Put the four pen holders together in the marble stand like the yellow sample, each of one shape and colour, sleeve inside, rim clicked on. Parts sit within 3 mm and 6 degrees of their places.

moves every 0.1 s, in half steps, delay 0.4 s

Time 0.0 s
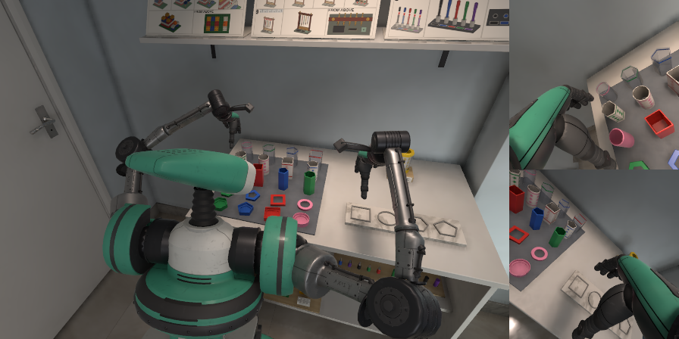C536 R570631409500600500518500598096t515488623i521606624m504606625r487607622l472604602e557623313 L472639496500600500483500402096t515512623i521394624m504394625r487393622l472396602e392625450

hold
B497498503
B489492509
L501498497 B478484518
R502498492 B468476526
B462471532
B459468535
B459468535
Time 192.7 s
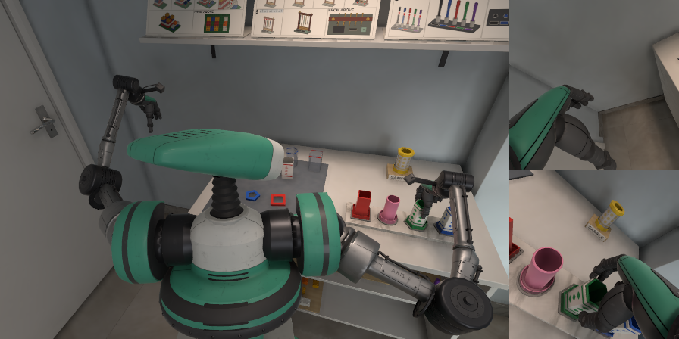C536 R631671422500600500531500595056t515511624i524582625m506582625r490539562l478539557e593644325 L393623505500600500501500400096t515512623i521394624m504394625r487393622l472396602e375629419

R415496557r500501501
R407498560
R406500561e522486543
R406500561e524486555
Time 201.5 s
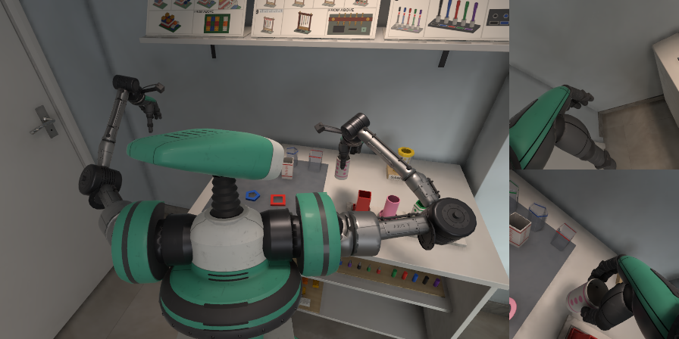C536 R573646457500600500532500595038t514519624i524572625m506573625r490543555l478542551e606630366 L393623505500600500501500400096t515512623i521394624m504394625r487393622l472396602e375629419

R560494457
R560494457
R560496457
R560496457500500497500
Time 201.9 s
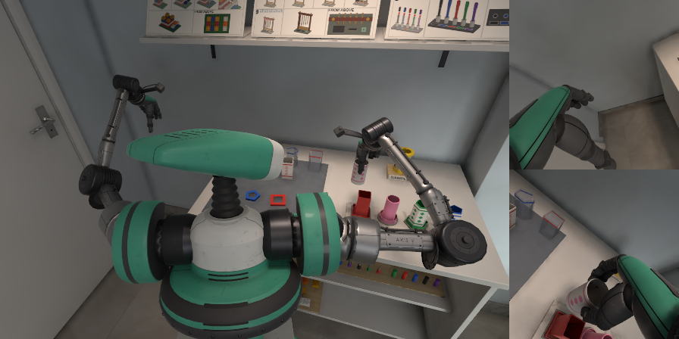C536 R585646448499600500532500595038t514519624i524572625m506573625r490543555l478542551e605635354 L393623505500600500501500400096t515512623i521394624m504394625r487393622l472396602e375629419

R557500460
R550504463e488518471
R535508474
R521512484
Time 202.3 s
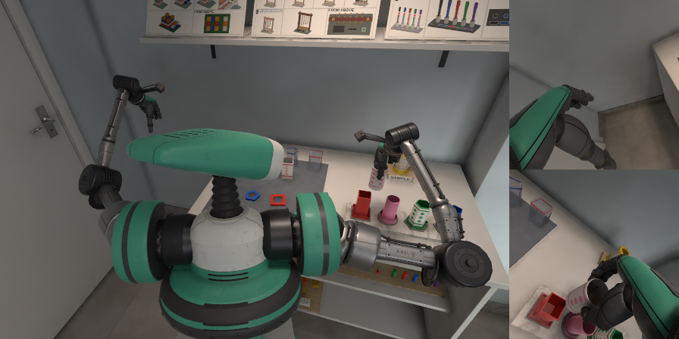C536 R598645438499600500532500595038t514519624i524572625m506573625r490543555l478542551e602639343 L393623505500600500501500400096t515512623i521394624m504394625r487393622l472396602e375629419

hold
R502502499
R500500500
hold
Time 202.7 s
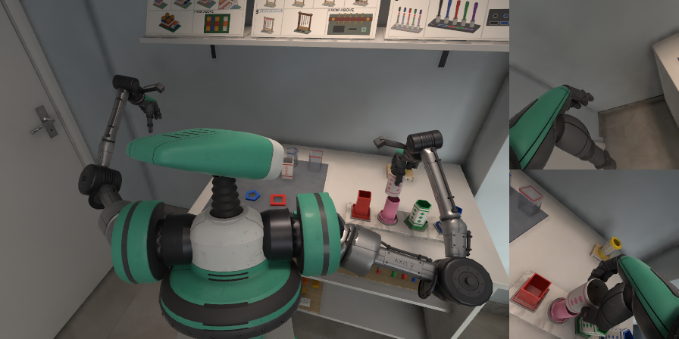C536 R608646431500600500532500595038t514519624i524572625m506573625r490543555l478542551e599642337 L393623505500600500501500400096t515512623i521394624m504394625r487393622l472396602e375629419

hold
R500508497501500502500
R501516494
R502518496501500502500
R500516500
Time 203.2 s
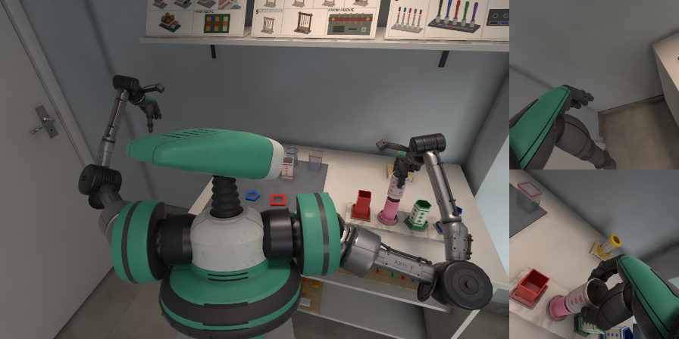C536 R609647430500600500532500595038t514519624i524572625m506573625r490543555l478542551e599643335 L393623505500600500501500400096t515512623i521394624m504394625r487393622l472396602e375629419

R500514500
R500514500
R499516498
R499516498
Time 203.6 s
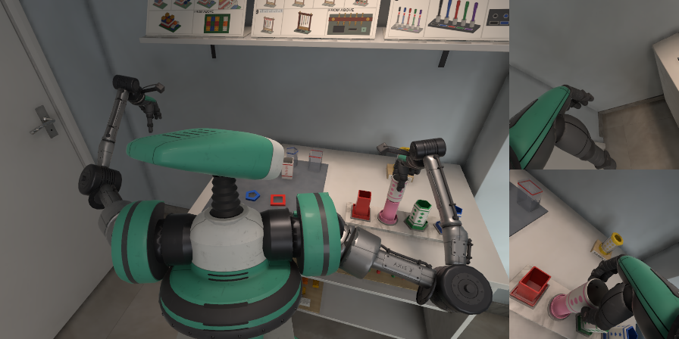C536 R609650429499600501532500595038t514519624i524572625m506573625r490543555l478542551e598644333 L393623505500600500501500400096t515512623i521394624m504394625r487393622l472396602e375629419

R500510500
hold
hold
hold
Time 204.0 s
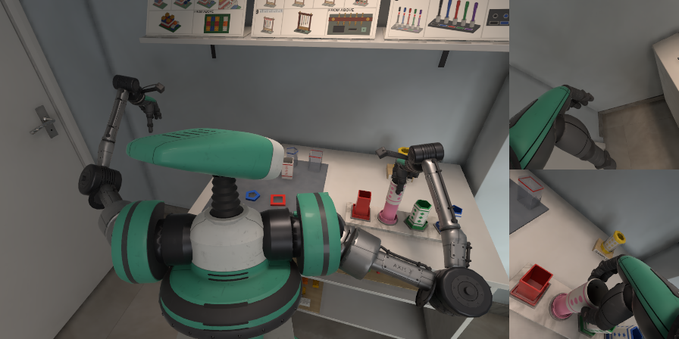C536 R609654429499600501532500595038t514519624i524572625m506573625r490543555l478542551e597644332 L393623505500600500501500400096t515512623i521394624m504394625r487393622l472396602e375629419

R500516497
R502534499e493510488
R500552500e490514483
R500560500e487512480
R499558498e489508478
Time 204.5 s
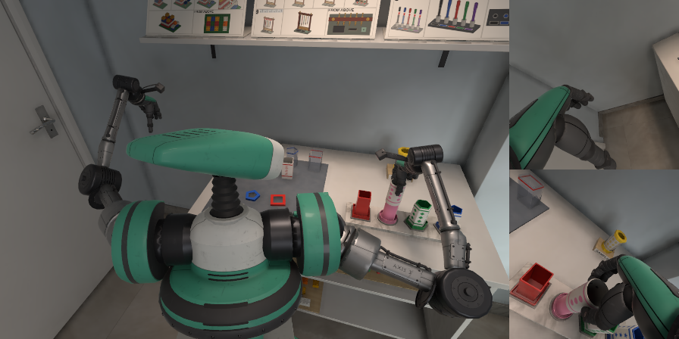C536 R609654429499600501532500595038t514519624i524572625m506573625r490543555l478542551e597644331 L393623505500600500501500400096t515512623i521394624m504394625r487393622l472396602e375629419

R500550497e490506483
R499536498e494504489
R502524499t502516497i498492498m501492498e497504492
R500510500t501505499i499497499m500497499e496504498
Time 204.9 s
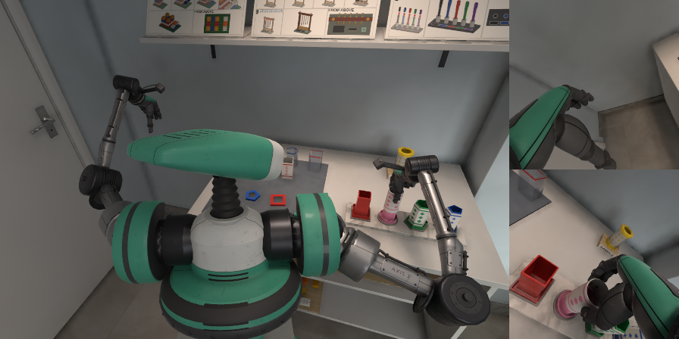C536 R609664429499600500532500595038t514519624i524572625m506573625r490543555l478542551e594646328 L393623505500600500501500400096t515512623i521394624m504394625r487393622l472396602e375629419

Rt500499500i500501500m500501500
Rt499499500i501501500
Rt499499500i501502500m500502500
Rt500499500i500502500m500502500
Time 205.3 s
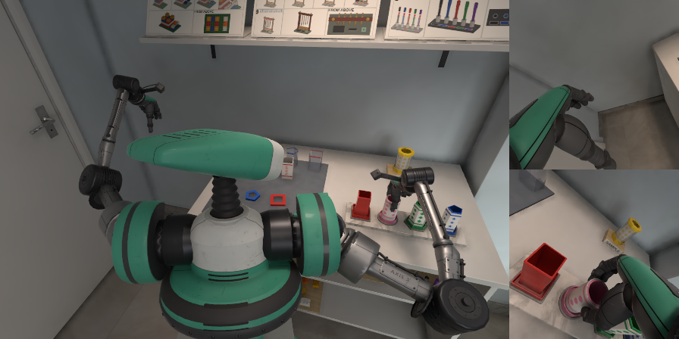C536 R609673429499600501532500595038t515519624i524572625m506573625r490543555l478542551e593647325 L393623505500600500501500400096t515512623i521394624m504394625r487393622l472396602e375629419

Rt500495500i500506500m500506500r500499501l500499501
Rr500499502
Rt500497500r500498506l501498505
R500500500r500499504l501499504
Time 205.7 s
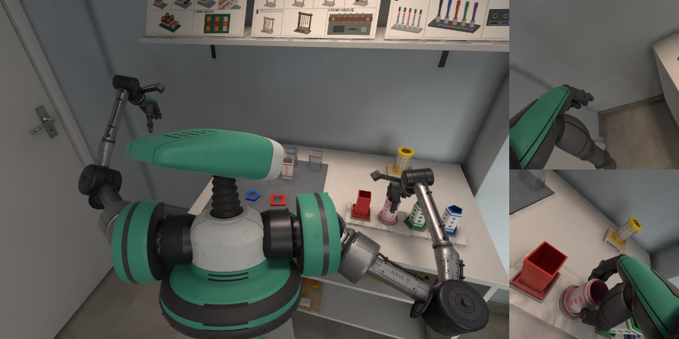C536 R609673429499600501532500595043t515516624i524574625m506575625r490543555l478542551e592648325 L393623505500600500501500400096t515512623i521394624m504394625r487393622l472396602e375629419

R500496500r500498507l501499506
R500478500r500499505
R500458500r500499505l500499504
R497444502i499501500r500500502l500500502
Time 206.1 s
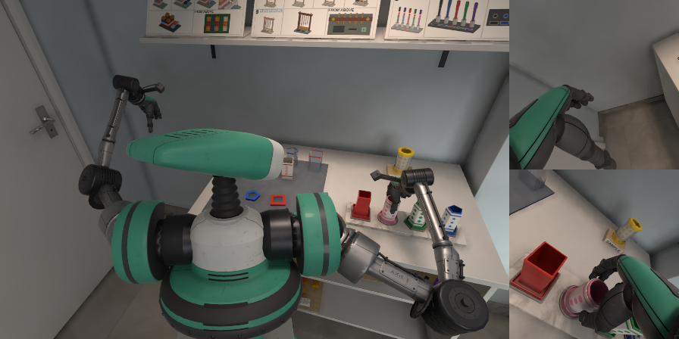C536 R609673429499600501532500595053t514512624i524580625m506581625r490542558l478541552e592648325 L393623505500600500501500400096t515512623i521394624m504394625r487393622l472396602e375629419

R490442507l500500501
R468454527e523488538
R443472548t501498500i500503500m500503500e528484551
R424486565500498500500e532476566
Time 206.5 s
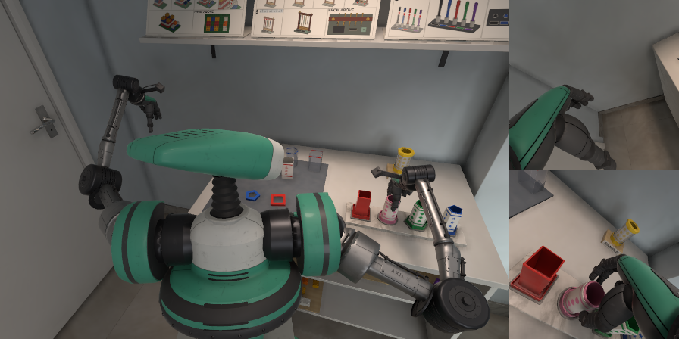C536 R609669429499600501532499595053t514512624i524580625m506581625r490540565l479539558e593647326 L393623505500600500501500400096t515512623i521394624m504394625r487393622l472396602e375629419

R414496572e532470573
R411502575500496500500t500499500e528468581
R412502573
R412504573500496500500
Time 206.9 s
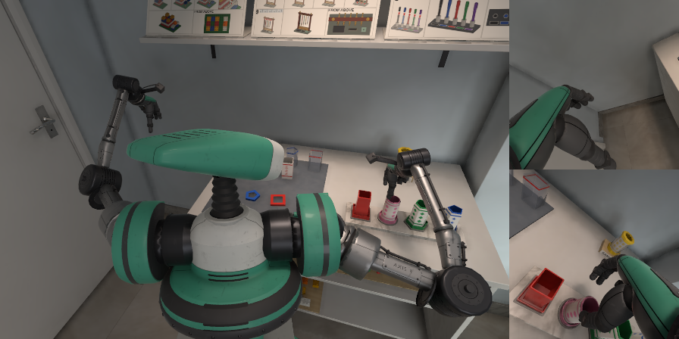C536 R603659435499600501532499595054t515512624i523581625m506581625r490540566l478539559e598644334 L393623505500600500501500400096t515512623i521394624m504394625r487393622l472396602e375629419

R414502575
R411504575501496502500
R411502575501496502500
R412502573500496500500
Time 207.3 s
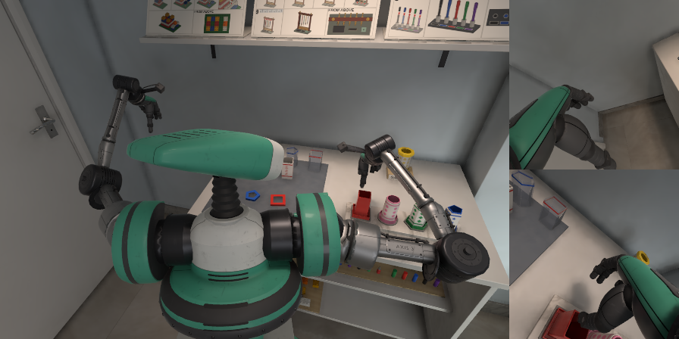C536 R585659450500600500531500595058t515510624i524584625m506584625r490540566l478539559e604637351 L393623505500600500501500400096t515512623i521394624m504394625r487393622l472396602e375629419

R412502573e477468605
R412504573500496500500
R412502573
R412504573503496500500
